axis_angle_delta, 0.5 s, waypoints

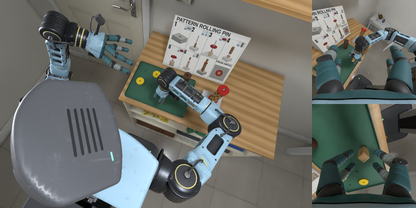R 420 -64 86, 0 1 -100, -94 33 0, 44, tips 19 -30 131, 19 31 131, -19 30 131, -19 -31 131. L 373 86 429, 30 -84 -44, -80 -47 36, 112, tips 19 66 131, 19 -66 131, -19 -66 131, -19 66 131. Base. Camera 98 -128 894, 31 9 -95, 41 -91 4

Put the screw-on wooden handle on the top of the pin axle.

right position: 0.1 -0.1 -2.1; rotation: 0.05 -0.43 -0.90 0.4; gripper: 0.6; thumb: 0.0 2.0 -0.4; index: 0.0 -2.6 -0.6; middle: 0.0 -2.8 -0.7; ring: 0.0 2.8 -0.7
left position: 0.0 0.0 0.0
base: 0.0 -0.1 -0.1
